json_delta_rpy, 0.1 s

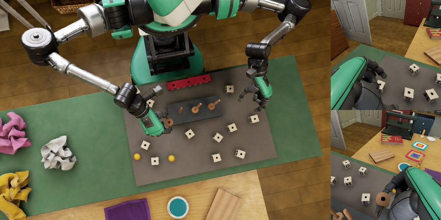R 537 -92 1009, -3 50 -86, 100 8 1, 14, tips 15 25 124, 16 63 126, 7 45 62, -10 43 56, -22 41 51. L 520 234 971, 40 -40 -83, -71 -70 0, 38, tips 15 -10 124, 15 -83 126, 6 -44 74, -10 -41 66, -21 -39 60. Base. Camera 602 -119 1865, -13 3 -99, 19 98 0

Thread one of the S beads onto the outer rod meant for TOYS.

{"right": {"position": {"x": -11.4, "y": 5.2, "z": 7.9}, "grip": 0.00}, "left": {"position": {"x": 1.3, "y": 5.8, "z": -6.6}, "rotation": {"roll": -0.4, "pitch": -0.1, "yaw": 4.0}}}
